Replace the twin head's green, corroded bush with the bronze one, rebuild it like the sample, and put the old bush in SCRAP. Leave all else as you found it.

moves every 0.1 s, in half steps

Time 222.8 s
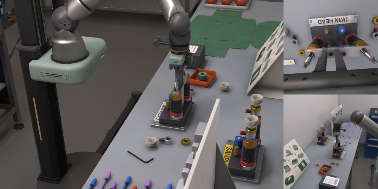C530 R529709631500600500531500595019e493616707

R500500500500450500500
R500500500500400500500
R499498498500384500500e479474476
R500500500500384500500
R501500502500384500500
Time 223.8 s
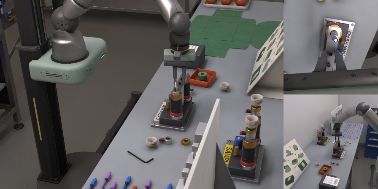C530 R529709631500600500400500495019e481604693

R500500500501384502500
R500500500501384502500
R500500500500384500500
R500500500500384500500
R500498500500384500500
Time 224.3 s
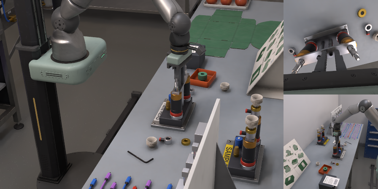C530 R529709631500600500460500409019e476601686

R500500500500382500500
R500500500500382500500
R500500500500384500500e483498475
R500500500501384502500
R500500500501384502500
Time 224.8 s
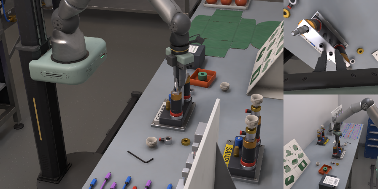C530 R529709631500600500564500424019e470600678

R499500498500384500500
R500500500500384500500
R501500502500382500500
R500500500502388499500
R499500498502418499500
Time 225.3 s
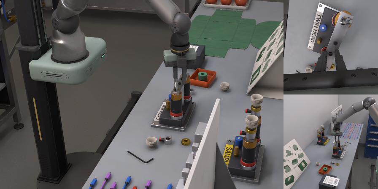C530 R529708631500600500597500523019e464600670

R500500500500450500481e496500495
R501500502500476500500
hold
hold
R498500501500510500500
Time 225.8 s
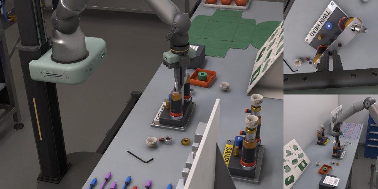C530 R529708631500600500589500545009e464600669

R498500501500550500500
R498500501500594500500
R498500501500614500500
R498500501500618500500
R500500500500618500500
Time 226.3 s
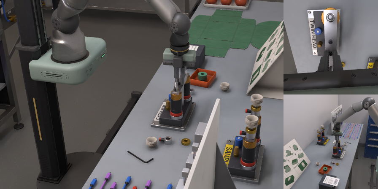C530 R529709631500600500594500466009e467599674

R500500500500618500500
R500500500500616500500
R500500500500616500500
R500500500500618500500e526506533
R500500500500618500500
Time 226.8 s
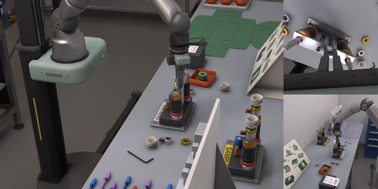C530 R529709631500600500510500401009e473600682

R500500500500616500500
R500500500500616500500
R500500500500616500500
R500500500500618500500
R500500500500618500500
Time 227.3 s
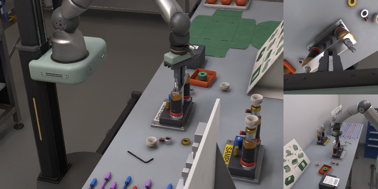C530 R529709631500600500416500446009e479603690

R500500500500618500500e527518535
R500500500500618500500
R500500500498618501500
R499500498500616500500
R499500498500616500500
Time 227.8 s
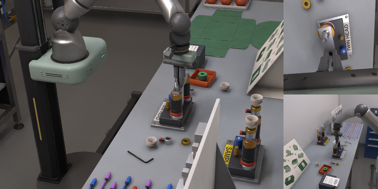C530 R529709631500600500414500552008e485607698

R499502498500618500500
R500502500498618501500e528528532
R500502500500618500500
R500502500500612500500
R500502500500584500500
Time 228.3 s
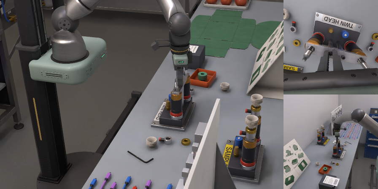C530 R529709631500600500507500600009e492614705

R500502500498552501510e514518517
R500502500498524501510
hold
hold
hold
hold
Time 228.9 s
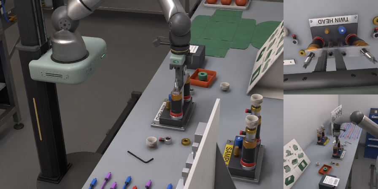C530 R529709631500600500531500595018e494617707

R500494500500484500500
R500490500500466500500
R500488500502438499500
R500490500500414500500
R499490498500400500500
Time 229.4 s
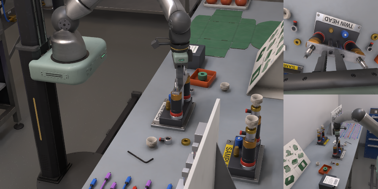C530 R529707631500600500486500599018e490612705

R500490500500394500500e478476479
R500490500500392500500
R501492504500392500500
R501494504500392500500
R502494506501394502500
